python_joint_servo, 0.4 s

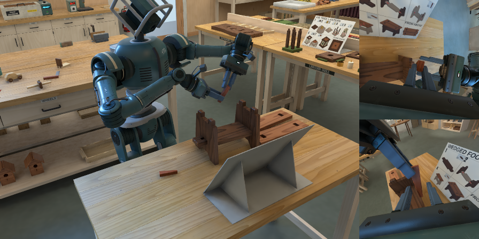R joints 77 31 -73 119 -128 54 -142, 466 61 1177, 50 70 -50, 81 -58 0, 38. L joints 84 44 -61 100 107 -80 29, 477 96 1213, 9 -61 -78, -49 -71 50, 15. Torso joints 488. Base. Camera 1246 -897 1726, -65 60 -47, 70 72 -4
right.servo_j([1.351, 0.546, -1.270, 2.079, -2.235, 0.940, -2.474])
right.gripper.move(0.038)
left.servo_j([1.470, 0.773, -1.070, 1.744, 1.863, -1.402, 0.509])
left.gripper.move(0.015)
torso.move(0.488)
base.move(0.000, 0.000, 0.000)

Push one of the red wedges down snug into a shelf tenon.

right.servo_j([1.392, 0.676, -1.212, 2.216, -2.133, 0.977, -2.469])
left.servo_j([1.480, 0.774, -1.062, 1.730, 1.876, -1.423, 0.484])
left.gripper.move(0.000)
